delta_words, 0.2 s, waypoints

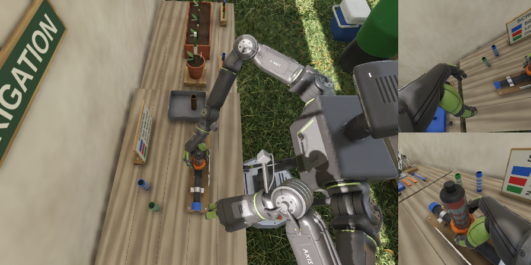R 5 883 280, 24 71 -66, -94 0 -34, 52, tips 15 12 124, 25 78 126, 7 80 125, -10 41 57, -21 40 52. L 85 620 57, 0 100 0, 98 0 18, 75, tips 15 -2 124, 24 -92 126, 6 -92 126, -10 -40 66, -21 -39 59. Base. Camera 983, 1 90 44, 100 -1 0

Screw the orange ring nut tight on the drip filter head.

R right 3 down 1 away 2 cw 31 close 14t502525496i498485497m499486497r499501499l500501499 L away 1 tipaway 0 open 1t500500500i500500500r500500500l500500500 B500500500
